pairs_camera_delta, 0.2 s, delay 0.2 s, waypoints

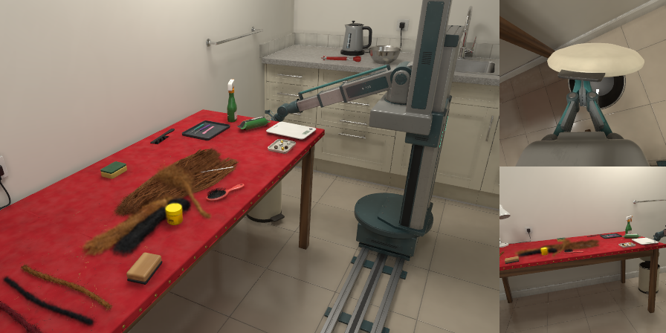R 94 -193 2589, -50 62 60, 71 -11 70, 0. Base. Camera 1539, -2 -90 -44

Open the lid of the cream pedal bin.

position x=-36 y=-41 z=+35 rotation rx=-1.7 ry=-0.7 rz=-2.1 grip=+1 | base forward=+0 left=+1 turn_left=+0.0
